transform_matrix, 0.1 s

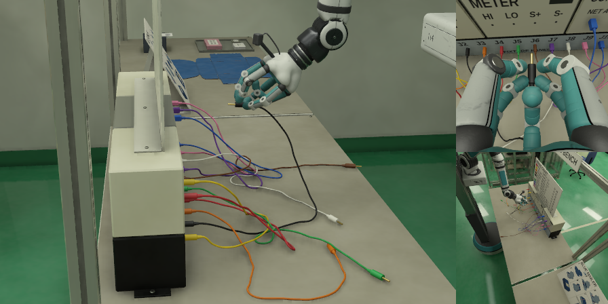R 501 -293 257, 75 -4 -66, -56 -56 -61, 22, tips 0 -24 147, 23 -8 147, 8 8 144, 13 -17 93, -11 -5 144. Base. Camera 728 1259 716, -11 -93 -35, -99 12 0
matrix: 0.345 -0.562 0.752 0.501 -0.827 -0.561 -0.040 -0.293 0.444 -0.608 -0.658 0.257; gripper: 0.022; thumb: 0.000 -0.024 0.147; index: 0.023 -0.008 0.147; middle: 0.008 0.008 0.144; ring: 0.013 -0.017 0.093; little: -0.011 -0.005 0.144
base: 0.000 0.000 0.000

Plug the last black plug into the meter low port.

matrix: 0.381 -0.537 0.753 0.538 -0.811 -0.585 -0.007 -0.270 0.444 -0.608 -0.658 0.261; gripper: 0.007; middle: 0.000 0.001 0.138; ring: 0.013 -0.017 0.094; little: -0.001 0.001 0.138
